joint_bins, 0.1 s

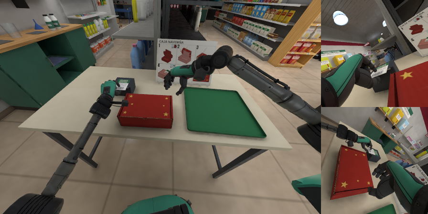R joints 64 59 -46 113 78 -61 0, 533 -148 975, 13 13 -98, 69 70 18, 40, tips 15 20 124, 21 75 125, 4 74 125, -12 75 122, -28 77 109. L joints 32 15 -24 87 -23 -22 52, 711 125 882, 75 -18 -63, -65 -3 -76, 8, tips 15 -30 125, 15 -63 126, 6 -43 74, -10 -40 67, -21 -39 59. Torso joints 215. Base. Camera 154 -16 1266, 69 -14 -71, -18 -98 3

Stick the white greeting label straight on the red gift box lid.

128 128 128 128 128 128 128 106 128 128 128 128 128 128 128 128 128 128 128 128 128 128 128 128 128 128 128 128 128 128 0 128 126 128 128 130 128 128 128 128 128 128 128 128 128 128 128 128 128 128
